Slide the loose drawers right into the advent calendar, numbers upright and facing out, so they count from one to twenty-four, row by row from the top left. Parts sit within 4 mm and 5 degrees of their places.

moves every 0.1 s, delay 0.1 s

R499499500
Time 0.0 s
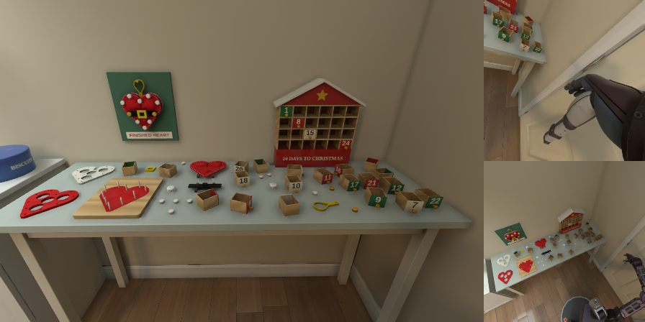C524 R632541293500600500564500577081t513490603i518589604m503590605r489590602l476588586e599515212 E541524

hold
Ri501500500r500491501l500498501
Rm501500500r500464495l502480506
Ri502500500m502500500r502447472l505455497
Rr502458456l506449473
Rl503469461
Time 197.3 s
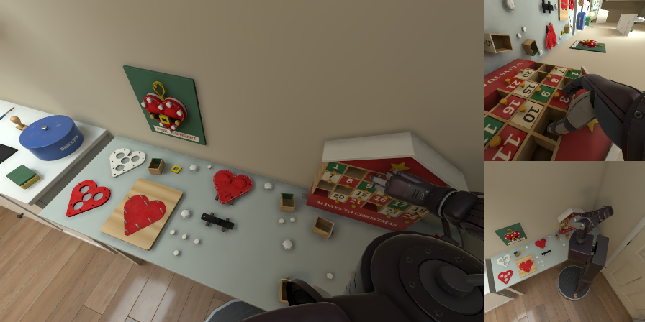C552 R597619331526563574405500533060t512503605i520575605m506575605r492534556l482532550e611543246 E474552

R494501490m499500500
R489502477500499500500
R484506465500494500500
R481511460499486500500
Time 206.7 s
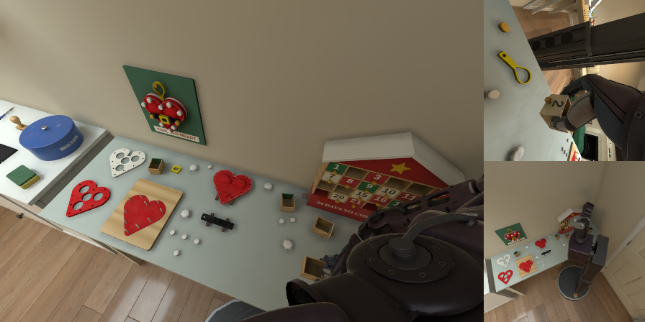C552 R553654285447582521463500407041t512512604i520565606m506565605r492534549l482533544e603555291 E474552

R508484511500530500500
R508483512500530500500
R507481513500530501500e510482470
R508479514501530501500
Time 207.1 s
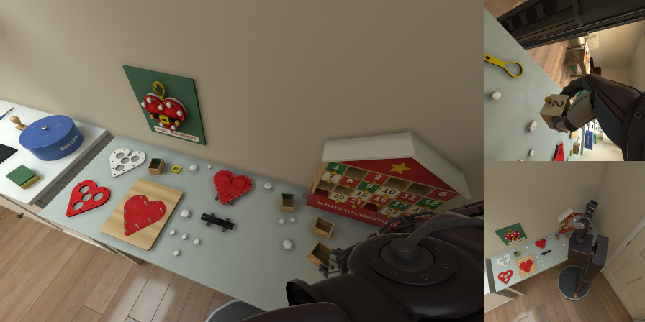C552 R558647290461582541428500430041t512512604i520565606m506565605r492534549l482533544e607547283 E474552

R507478515501530500500
R508477516500530500500
R507475519500530500500
R508473522500529500500
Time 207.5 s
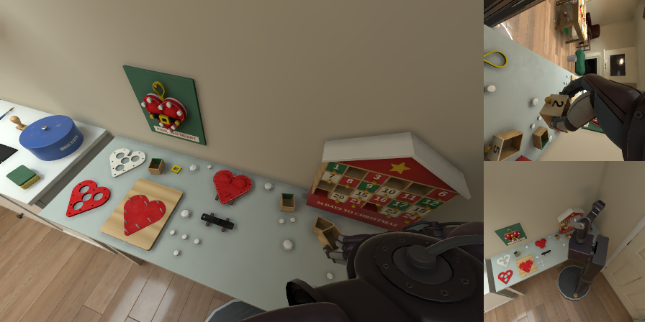C552 R562638297481582554406500466041t512512604i520565606m506565605r492534549l482533544e610540269 E474552

R509472525500530500500
R509472526500530500500
R510474529501530500500
R511475532501528500500
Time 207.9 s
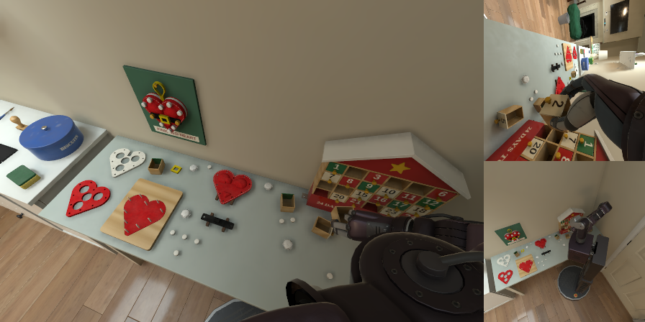C552 R567627307504582557400500507041t512512604i520565606m506565605r492534548l482533544e611536253 E474552

R512480534501521500500
R511485534500512500500
R510491531
R507495525
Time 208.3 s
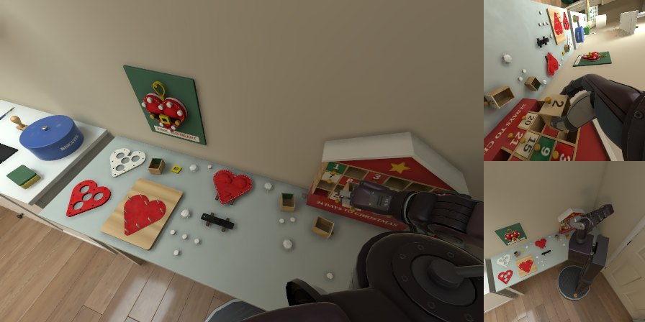C552 R572620321518582554405500532041t512512604i520565606m506565605r492534548l482533544e610539247 E474552

R504497516
R502498509
hold
R499500501
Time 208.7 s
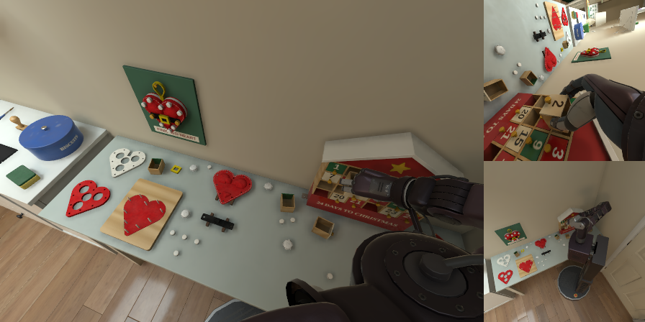C552 R574619326518582554405500532041t512512604i520565606m506565605r492534548l482533544e611536253 E474552

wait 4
R498500501
hold
R498500501
hold
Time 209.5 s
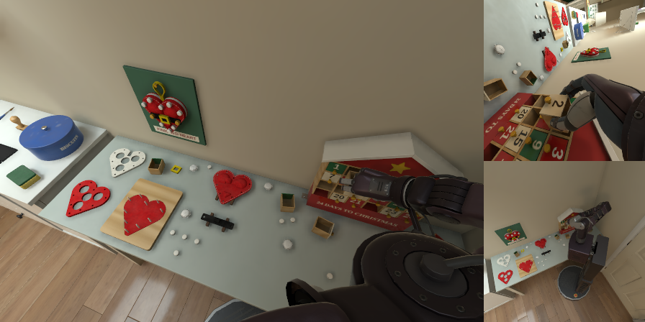C552 R574619327518582554405500532041t512512604i520565606m506565605r492534548l482533544e611537254 E474552

hold
R499500501
R499499504500501501500
R500499506
R500499506
R500500505
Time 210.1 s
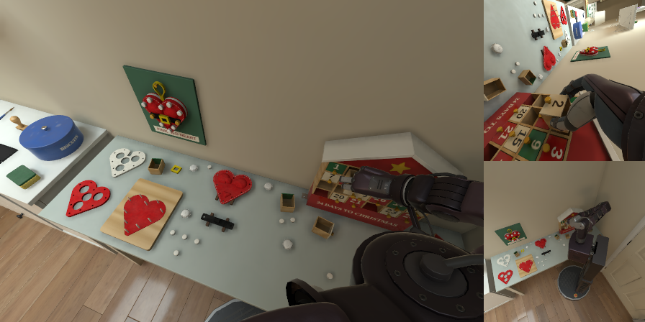C552 R574619328518582554406499533041t512512604i520565606m506565605r492534548l482533544e611537255 E474552

R500500505
R501500505
R501500505
R500500505
